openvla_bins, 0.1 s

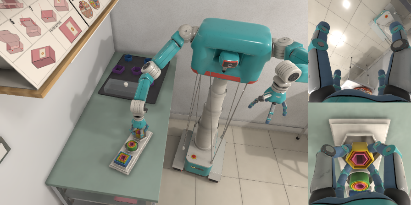R -87 176 1289, -1 72 69, 34 65 -68, 43, tips 0 -28 123, 28 0 123, 0 29 123, -28 0 123. L 514 34 987, -1 72 70, -95 -23 23, 126, tips 0 73 123, 73 0 123, 0 -73 123, -73 0 123. Base. Camera 1929, 1 -72 -69

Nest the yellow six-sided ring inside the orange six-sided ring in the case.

128 128 128 128 128 128 57 128 128 128 128 128 128 128 128 128 128 128 128 128 128 128 128 128 128 255 128 128 128 128 128 128 128 128 128 128 128 128 128 128 128
